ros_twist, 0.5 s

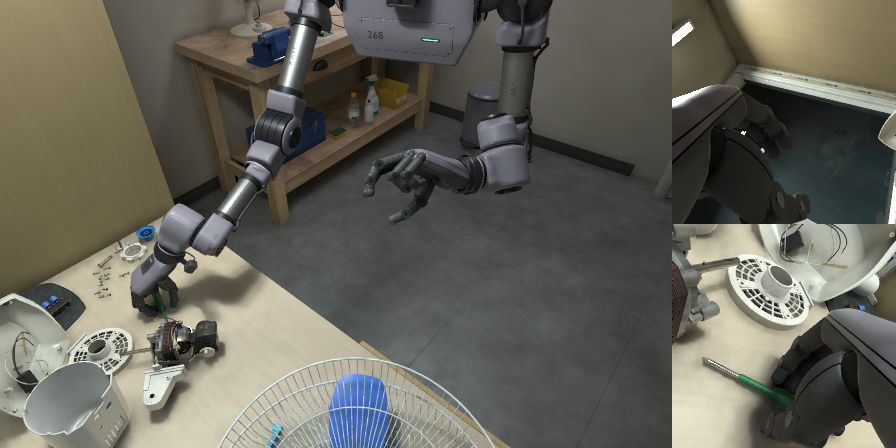R 613 -390 15, 0 0 -100, 75 -66 -1, 28, tips 14 21 125, 22 64 125, 5 64 125, -11 40 66, -27 38 59. L 497 95 360, 82 -43 -37, 7 72 -69, 44, tips 15 -17 124, 23 -77 125, 5 -77 125, -11 -40 66, -27 -37 60. Base. Camera 1036 263 797, -69 -32 -65, -39 92 -4

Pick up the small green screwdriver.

right_twist: {linear: {x: 0.000, y: 0.000, z: 0.000}, angular: {x: 0.00, y: 0.00, z: 0.00}}
right_gripper: {position: 0.003}
right_thumb: {thumb_x: 0.000, thumb_y: 0.007, thumb_z: 0.000}
right_index: {index_x: -0.001, index_y: -0.013, index_z: 0.000}
right_middle: {middle_x: 0.000, middle_y: -0.012, middle_z: 0.000}
right_ring: {ring_x: 0.000, ring_y: 0.000, ring_z: 0.000}
right_little: {little_x: 0.000, little_y: 0.000, little_z: 0.000}
left_twist: {linear: {x: 0.000, y: 0.000, z: 0.000}, angular: {x: 0.00, y: 0.00, z: 0.00}}
left_gripper: {position: 0.044}
left_thumb: {thumb_x: 0.000, thumb_y: 0.000, thumb_z: 0.000}
left_index: {index_x: 0.000, index_y: 0.000, index_z: 0.000}
left_middle: {middle_x: 0.000, middle_y: 0.000, middle_z: 0.000}
left_ring: {ring_x: 0.000, ring_y: 0.000, ring_z: 0.000}
left_little: {little_x: 0.000, little_y: 0.000, little_z: 0.000}
cmd_vel: {linear: {x: 0.000, y: 0.000}, angular: {z: 0.000}}
